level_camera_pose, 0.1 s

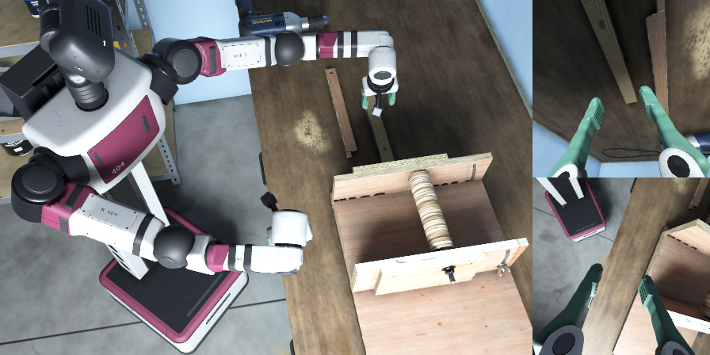R -6 1168 525, 0 95 32, 96 -8 26, 58. L 250 1280 992, 9 97 23, -99 11 -7, 57. Camera 1407, -4 86 51, 100 5 0
R499792381500595532596492526058 L563820498509597523401511493057

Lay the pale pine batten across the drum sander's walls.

R496804384504592540600494503058 L563820498508595530402512486057
